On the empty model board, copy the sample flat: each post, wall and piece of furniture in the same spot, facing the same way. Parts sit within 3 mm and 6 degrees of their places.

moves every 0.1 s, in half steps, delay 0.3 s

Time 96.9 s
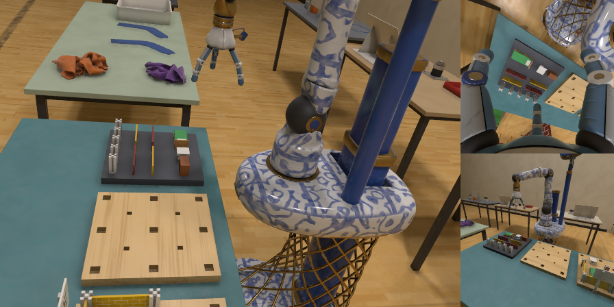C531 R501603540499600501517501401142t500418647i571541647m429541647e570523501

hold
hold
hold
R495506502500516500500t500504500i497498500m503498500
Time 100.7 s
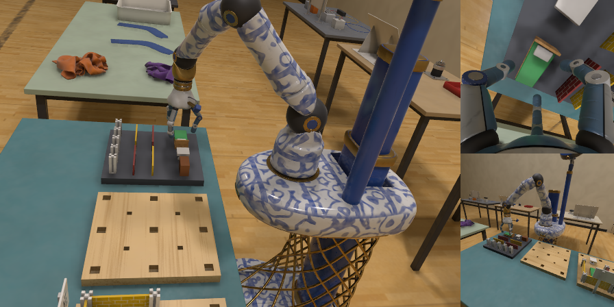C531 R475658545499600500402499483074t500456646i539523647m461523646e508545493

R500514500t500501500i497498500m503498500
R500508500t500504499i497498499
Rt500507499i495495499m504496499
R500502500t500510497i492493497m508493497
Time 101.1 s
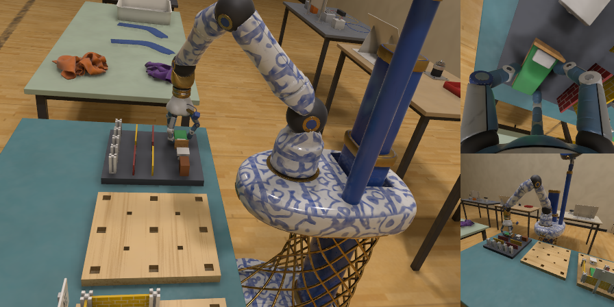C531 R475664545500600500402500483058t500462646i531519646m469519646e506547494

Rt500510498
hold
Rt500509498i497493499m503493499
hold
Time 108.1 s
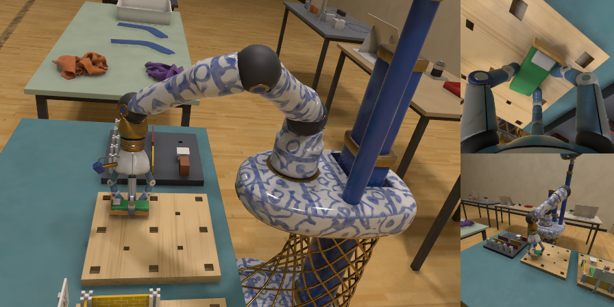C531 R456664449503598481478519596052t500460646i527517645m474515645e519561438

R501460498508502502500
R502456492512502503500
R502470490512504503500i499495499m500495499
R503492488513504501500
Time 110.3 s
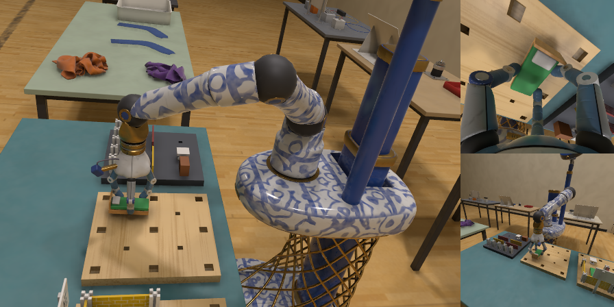C531 R456661447499600497483502598052t500461646i527517645m473516645e527563431

R498500499506498496500
R500504500
R500508500
R500510500
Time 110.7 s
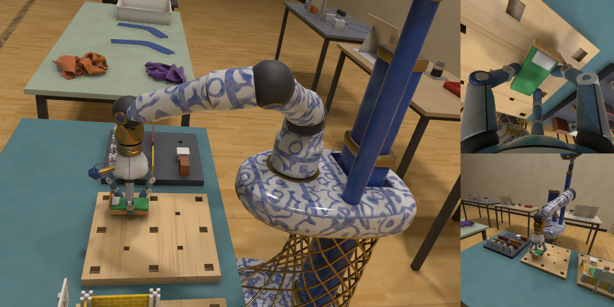C531 R456661447503600503481498598052t500461646i527517645m473516645e526566430

R500510500
R502510501
R500510500
R500508500
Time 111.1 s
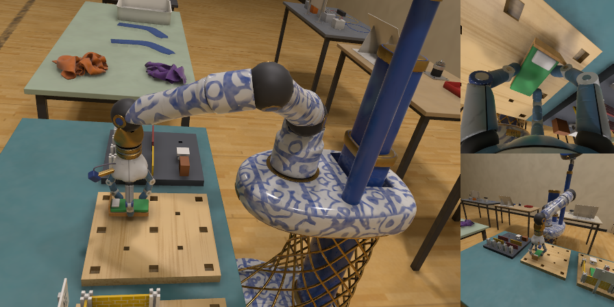C531 R456662447503600503481497598052t500461646i527517645m473516645e526567430

R500506500
hold
hold
R500500500t500506499i501497500m499497500
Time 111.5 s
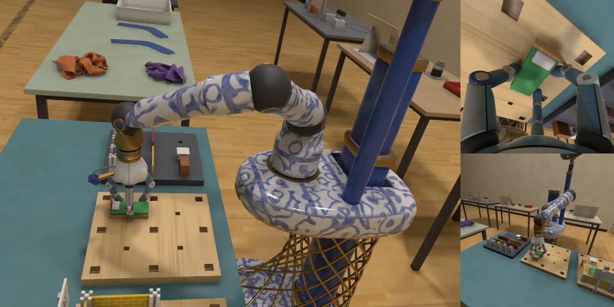C531 R456664447503600503482497598052t500461646i527517645m473516645e525568429

Rt500502500i500499500m500499500
Rt500499500i501500500m499500500
Rt500499500i501500500m499500500
Rt500498500i502501500m498501500
Rt500498500i503501500m497501500
R500498500t500494500i508503501m492504501
R500492500i510504501m490505501
R500484500t500498500m492504501
R500470500
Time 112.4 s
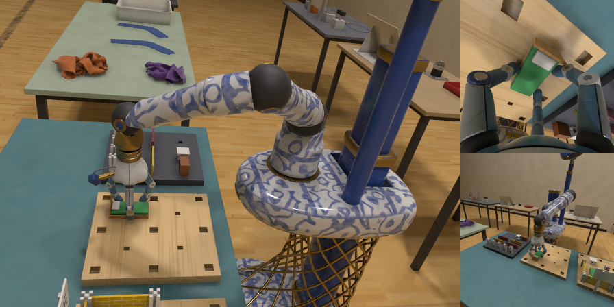C531 R456664447503600503481497598058t500458647i530519645m471518645e525568429

R500456500500498500500
R504448506500486500500
R508448515500472500500e518466513
R515458529500464500500e517464517
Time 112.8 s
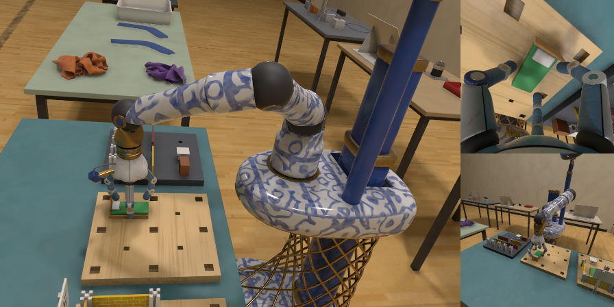C531 R456660447503600503481497598073t500454647i538523646m462522646e527564430

R522474539500462500500e514462522
R524484547498462499500e512462526
R526488552500462500500
R526490552500464500500
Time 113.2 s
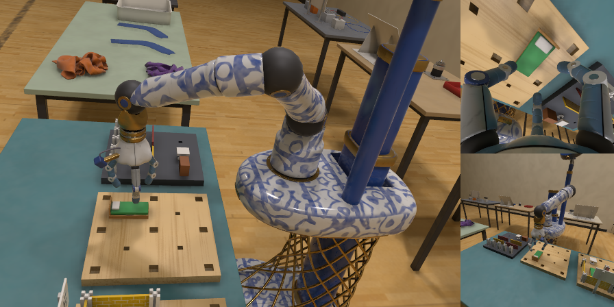C531 R458650452502600503462497592074t500455647i539523646m462522646e531557434

R527492550500464500500
R525492549500462500500
R525490549500462500500
R527490550500462500500
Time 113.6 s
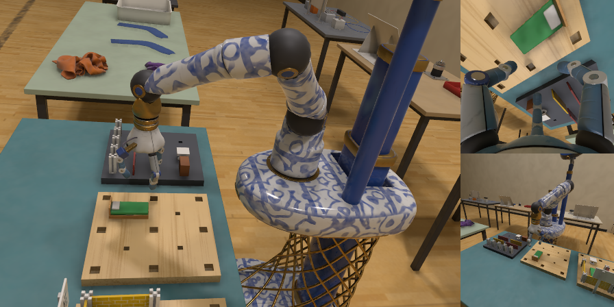C531 R463648462500600503438498579074t500455647i539523646m462522646e533548441

R527490550500462500500
R527492550501462498500
R525494549501464498500
R525494549500464500500e507478536
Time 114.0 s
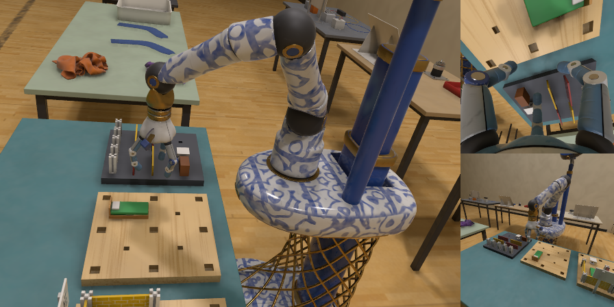C531 R469647473499600502419498558074t500455647i539523646m462522646e535541450

R527494550500462500500
R527498550501462498500
R526502552499462497500
R525506549498464499500
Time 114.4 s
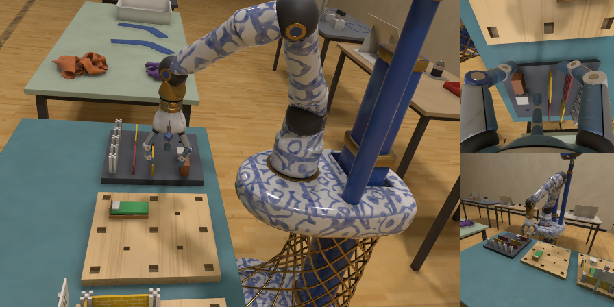C531 R475645483498600501406498534074t500455647i539523646m462522646e537535458

R526512548500464500500
R524522542501462498500
R518532533501462498500
R510534520500472500500
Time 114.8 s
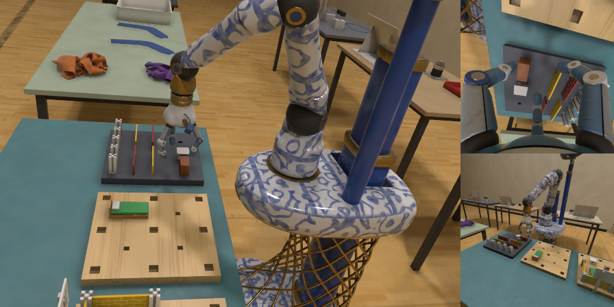C531 R480646494498600500400498507074t500455647i539523646m462522646e537531468

R505530509500484500500
R501520503
R500510500
R500504500
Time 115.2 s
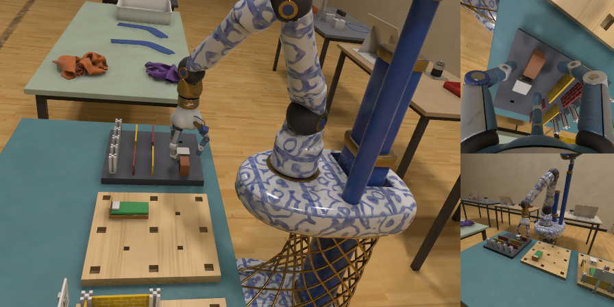C531 R483652499499600500401499485074t500455647i539523646m462522646e533532471

hold
hold
hold
R497506496t500504500i497498500m503498500
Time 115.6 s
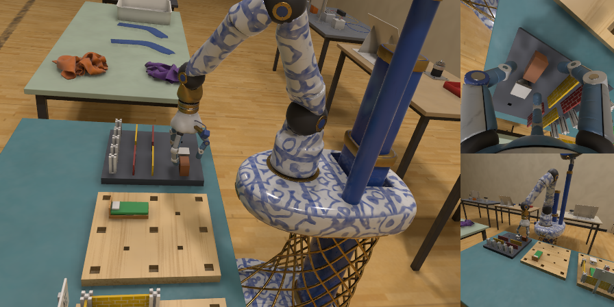C531 R483655500499600500402499482074t500455647i539523646m462522646e531533471

R495514496501500498500t500510500i492495500m508495500
R495522497t500512500i490494500m510494500
R498526499t500512500i490494500m510494500
R502524501t500512500i490494500m510494500e479514492
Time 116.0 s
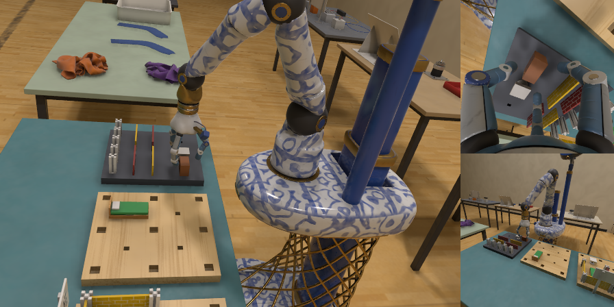C531 R483656499499600500402499482070t500457647i537522646m463521646e530533471

R502518501t500510500i490494500m509495500
R500510500t500503499i496498499m504498499
R500506500t500506497i494496497m506496497
Rt500509496i493494496m508494496
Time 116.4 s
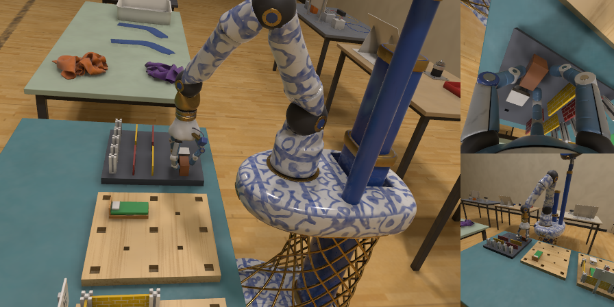C531 R483661499500600500402500482039t500473647i524514646m476514647e525537469

Ri494495497m506495497
Rt500510497i495495498m505494498
Ri497495499m503494499
Ri498494499m502494499
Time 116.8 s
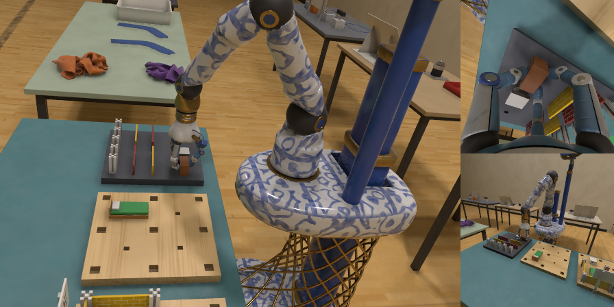C531 R483662499500600500402500482032t500473646i519513644m482513644e525537469

Rt500509497
hold
Ri499493499m501493498
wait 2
R500494500
R498486499
R499474497i500493499m500493499
